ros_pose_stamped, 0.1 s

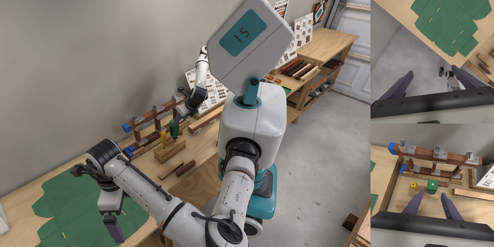R 393 -156 257, 44 -23 -87, -46 -89 0, 59. L 346 455 383, 0 0 -100, 33 -94 0, 128. Base. Camera 63 718 1020, 25 -72 -64, -95 -32 -1
right_pose: {position: {x: 0.3929, y: -0.1556, z: 0.2570}, orientation: {x: 0.938, y: -0.231, z: 0.251, w: 0.063}}
right_gripper: {position: 0.0589}
left_pose: {position: {x: 0.3458, y: 0.4552, z: 0.3830}, orientation: {x: -0.986, y: -0.169, z: -0.001, w: 0.001}}
left_gripper: {position: 0.1280}
base: {forward: 0.0000, left: 0.0000, turn_left: 0.000}

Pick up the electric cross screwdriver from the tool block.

right_pose: {position: {x: 0.3955, y: -0.1569, z: 0.2520}, orientation: {x: 0.938, y: -0.231, z: 0.251, w: 0.063}}
right_gripper: {position: 0.0598}
left_pose: {position: {x: 0.3457, y: 0.4549, z: 0.3832}, orientation: {x: -0.986, y: -0.169, z: -0.001, w: 0.001}}
